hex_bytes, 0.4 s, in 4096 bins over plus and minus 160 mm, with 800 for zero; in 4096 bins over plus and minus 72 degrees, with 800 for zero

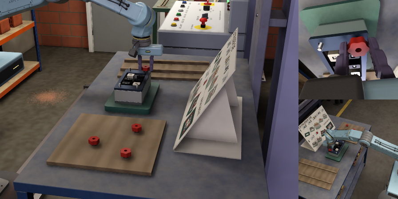R -27 516 1377, 0 100 1, 99 0 -10, 30. Base. Camera 615, 0 43 90, 100 0 0

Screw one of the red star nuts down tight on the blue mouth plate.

88A83D8048027FFD22FFF800800800
